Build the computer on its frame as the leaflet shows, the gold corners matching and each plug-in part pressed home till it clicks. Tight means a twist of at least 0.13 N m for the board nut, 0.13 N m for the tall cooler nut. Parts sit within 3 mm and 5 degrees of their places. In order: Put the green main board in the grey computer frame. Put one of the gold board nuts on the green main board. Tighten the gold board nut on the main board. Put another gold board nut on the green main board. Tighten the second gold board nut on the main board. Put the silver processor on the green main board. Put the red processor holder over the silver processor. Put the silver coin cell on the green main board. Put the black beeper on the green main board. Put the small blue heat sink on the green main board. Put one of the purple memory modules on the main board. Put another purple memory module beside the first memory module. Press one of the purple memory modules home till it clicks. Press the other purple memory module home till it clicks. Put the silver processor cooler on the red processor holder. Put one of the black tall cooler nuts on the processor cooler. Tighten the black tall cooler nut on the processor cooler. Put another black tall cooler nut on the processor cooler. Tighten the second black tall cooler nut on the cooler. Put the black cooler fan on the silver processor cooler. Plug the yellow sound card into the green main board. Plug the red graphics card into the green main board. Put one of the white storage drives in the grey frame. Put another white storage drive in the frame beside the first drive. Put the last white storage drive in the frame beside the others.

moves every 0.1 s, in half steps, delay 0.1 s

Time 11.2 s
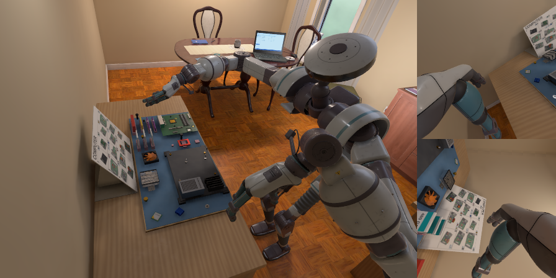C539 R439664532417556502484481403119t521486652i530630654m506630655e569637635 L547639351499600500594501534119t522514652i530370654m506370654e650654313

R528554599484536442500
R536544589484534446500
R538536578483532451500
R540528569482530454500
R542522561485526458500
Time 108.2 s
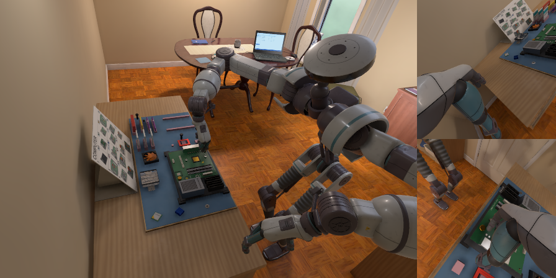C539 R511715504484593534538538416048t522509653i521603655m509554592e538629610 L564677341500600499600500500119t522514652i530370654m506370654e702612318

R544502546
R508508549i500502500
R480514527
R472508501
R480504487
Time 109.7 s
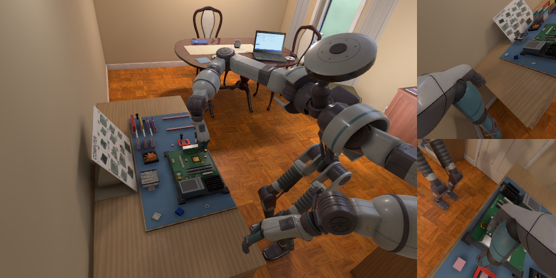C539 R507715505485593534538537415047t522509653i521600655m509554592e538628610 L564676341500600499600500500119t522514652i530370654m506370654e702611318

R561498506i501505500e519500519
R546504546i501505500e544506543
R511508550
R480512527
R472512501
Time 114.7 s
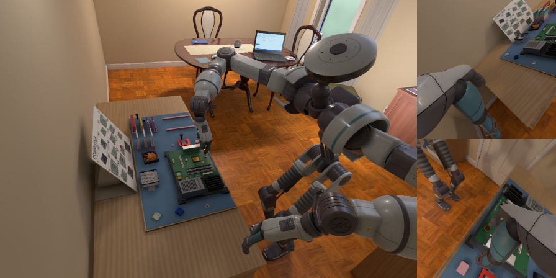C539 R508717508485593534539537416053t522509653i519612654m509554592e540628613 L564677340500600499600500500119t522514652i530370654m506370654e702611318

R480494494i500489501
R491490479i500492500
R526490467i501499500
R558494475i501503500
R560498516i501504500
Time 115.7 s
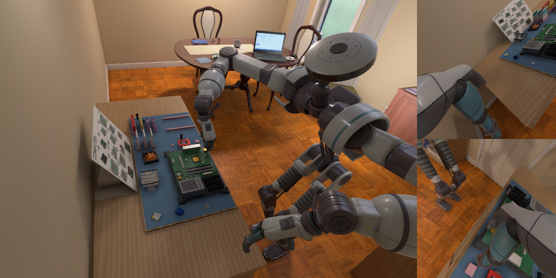C539 R514717511485593534539537416050t522509653i524606655m509554592e543629616 L565676341500600499600500500119t522514652i530370654m506370654e702611318

R480500484
R476500489
R472502494
R473502499i496492500
R474502505i496488500
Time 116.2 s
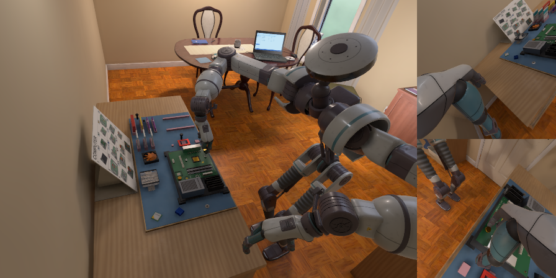C539 R509717508485593534539537416054t522509653i521614654m509554592e540629613 L565677340500600499600500500119t522514652i530370654m506370654e702611318

R479498504i498487500
R480492494i500489500
R491488479i500492500
R526490467i501501500e484490482
R558494475i501504500
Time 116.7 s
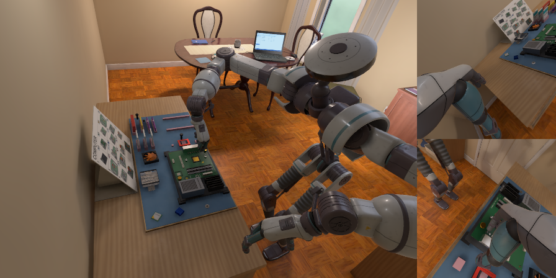C539 R508715505485593534538537415048t522509653i521601654m509554592e538628610 L565676341500600499600500500119t522514652i530370654m506370654e702611318

R560498516i501505500
R539504549
R502510547
R476512522
R475510497i500501500
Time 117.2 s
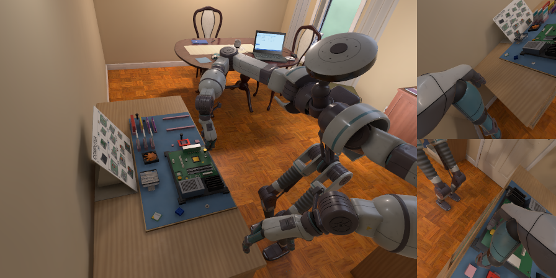C539 R514716512484593534538537415050t522509653i522606654m509554592e544629616 L565676341500600499600500500119t522514652i530370654m506370654e702611318

R481504486
R480502484i497500500
R475500487i496502500
R470500491
R467500493i494501500
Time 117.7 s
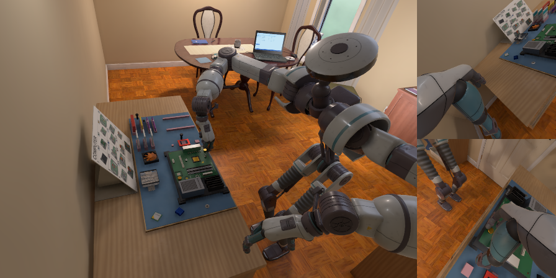C539 R512717509485593534541537416053t522510653i527612655m509554592e541629613 L565676341500600499600500500119t522514652i530370654m506370654e702611318

R466502498i493495500e496490498
R473502506i494489501
Ri498489501
Ri499492500
hold
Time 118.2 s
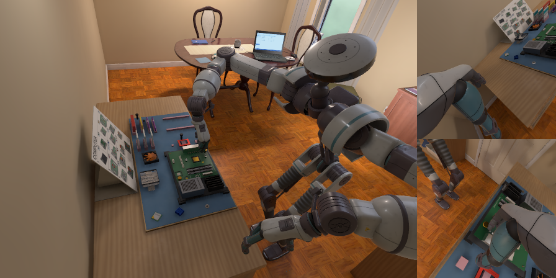C539 R507717509484593534538537415050t522509653i520606655m509554592e540628613 L565676341500600499600500500119t522514652i530370654m506370654e702611318

Ri499496499
R503498501t500502500i501500500
R502492503t500504498i501498498
R502482503t500507492i502495492
R503472501t502510484i503491487
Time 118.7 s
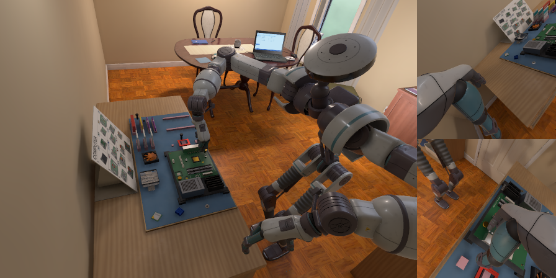C539 R507715509484593534538538415043t522514651i521601652m509554592e540628613 L565677341500600499600500500119t522514652i530370654m506370654e702611318

R503468498499500498500t502510482i503491483
R501472494496506498500t502508487i503491488
R501480494492514495500t500508494i502491494
R503492491485526495500t500509499i501491499
R507502488480536494500t500509500i501490500
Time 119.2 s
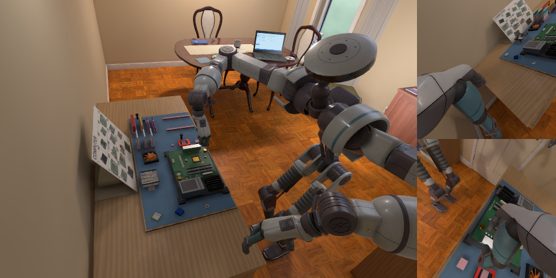C539 R508709508490595530530532410021t524529633i525586635m509554592e543627616 L565677341500600499600500500119t522514652i530370654m506370654e702611318

R511514488475542495500t500505500i500495500
R511520488475542497500t500505500i500496500
R513526487476542499500t501499499i501496499e543510537
R513528487474540500500t500496500i500499500
R511530488475536502500t500498500i500499500
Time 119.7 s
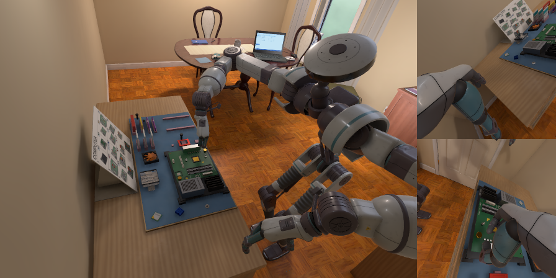C539 R511715504500599511495511401012t525534633i526578635m509554592e553631624 L565677341500600499600500500119t522514652i530370654m506370654e702612318

R511528491481530503500t500503500
R507524493488522503500
R504520495492512503500t500503499i500497499
R502512499494506502500t501512495i502488494m500500497
R502504499t500501500i500501500m500501501
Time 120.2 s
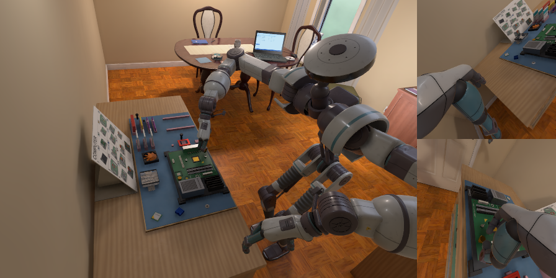C539 R512720502500600500478500402005t525538632i527574633m509554592e558634628 L565677341500600499600500500119t522514652i530370654m506370654e702612318

hold
Rt499496503
R500502500
R503506498
R503510498502498499500
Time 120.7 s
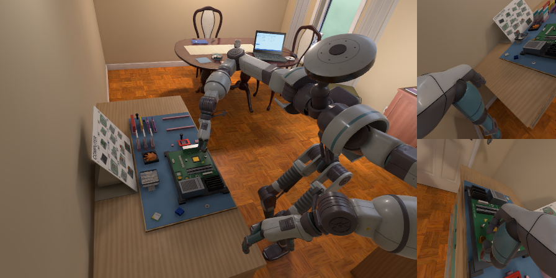C539 R513721501500600500478499402008t524538633i526579635m509555593e558634628 L565677341500600499600500500119t522514652i530370654m506370654e702612318

R503512498
R500512500
R500510500
R500506500
hold
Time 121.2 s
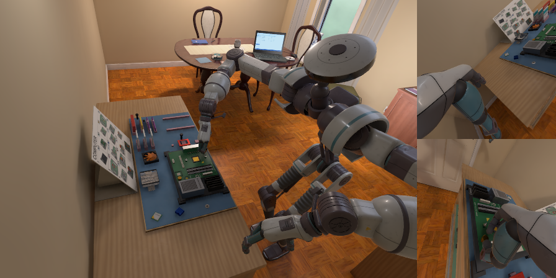C539 R513723501500600500479500402008t524538633i526579635m509555593e557634627 L565677341500600499600500500119t522514652i530370654m506370654e702612318

hold
Rt500502500
Rt500505500i500496501
Rt500506500
Rt500500499i501495500
Rt500499499i501494499
Ri501494500
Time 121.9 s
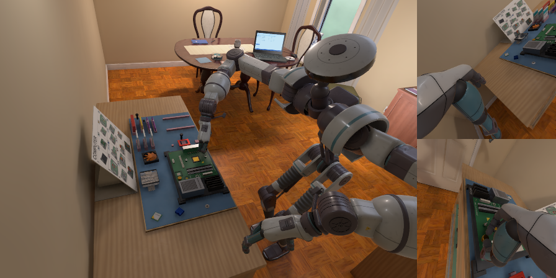C539 R513723501500600500479500402004t524540633i527573636m509555593e557634627 L565676341500600499600500500119t522514652i530370654m506370654e702612318

Rt500501499i500499499
Rt502512495i502491494m500499497
Rt503522490i504483489m500499496
Rt504526486i505478485
Ri505477485m500500496
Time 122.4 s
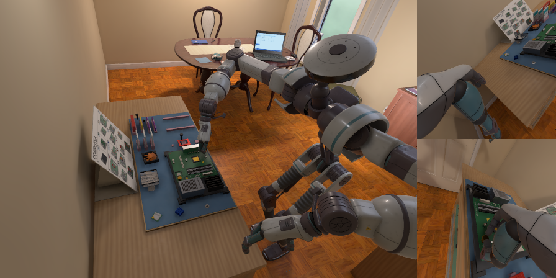C539 R513723501500600500479500402003t524540633i527573636m509554590e557634627 L565676341500600499600500500119t522514652i530370654m506370654e702612318

Rt504527485i506475484m500500496
Rm500500496
Rm500500496
hold
R500502500500512500500m500500496
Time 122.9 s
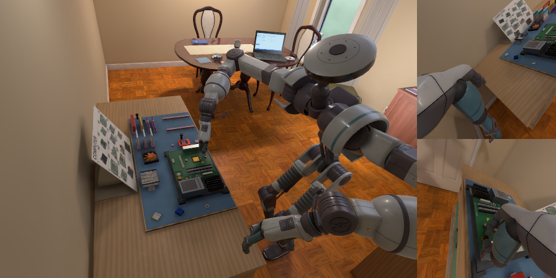C539 R513723501500600500479500402003t524540634i527573636m509554584e557634627 L565677341500600499600500500119t522514652i530370654m506370654e702612318

R499504503500530500500
R499504503498540501500m500500497
R499504503498544501500m500501498
R499506503500544500500
R499506503500544500500
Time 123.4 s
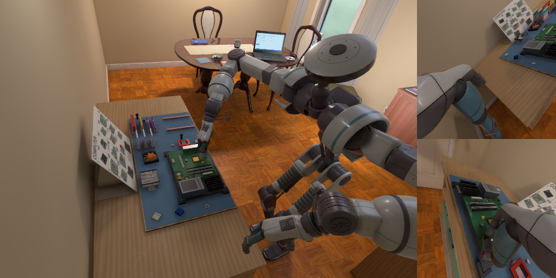C539 R513723501500600500449500414003t523540634i527573636m509555580e560636629 L565676341500600499600500500119t522514652i530370654m506370654e702612318

R499506503500544500500e498504497
R499506503500544500500
R499508503500544500500
R499508503500544500500
R499508503500546500500
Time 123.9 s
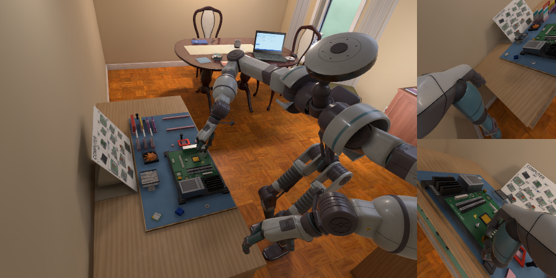C539 R514723502500600499421500439003t521541634i527573636m509555580e558637628 L565677341500600499600500500119t522514652i530370654m506370654e702611318

R499508503500546500500e473510480
R499508503500544500500e470506479
R501508502501544502500
R500508500503532501500
R498508501502516499500
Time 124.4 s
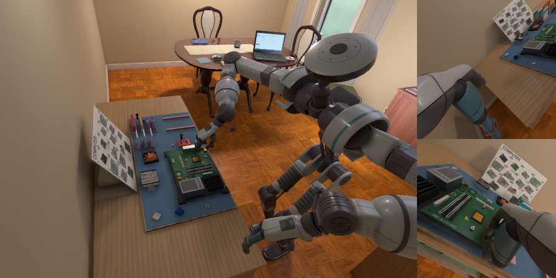C539 R514723502500600499404500471003t520541633i527573636m509555580e552639623 L565676341500600499600500500119t522514652i530370654m506370654e702611318

hold
hold
R498506501t508524487i505477485m500501499
R498504501t503511495i502489494
Rt500499500i500499500m500499500
R500504500500496500500i500501500m500499501
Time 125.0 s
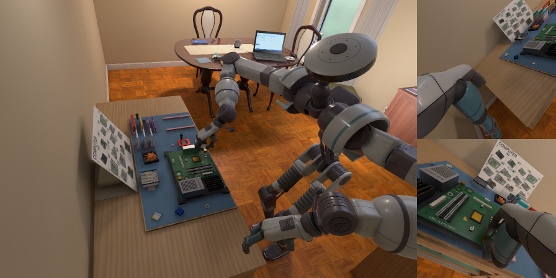C539 R514723502500600499404500472003t521540634i527573636m509556579e552639623 L565677341500600499600500500119t522514652i530370654m506370654e702611318

R499504498500470500500t500499500
R499502498500444500500t500499500i500502500
R497500499500428500500t500497500i500503500
R499500498499424498500t500495500i499507500m500500502
R499500498497430499500t502497500i499506499m500499507
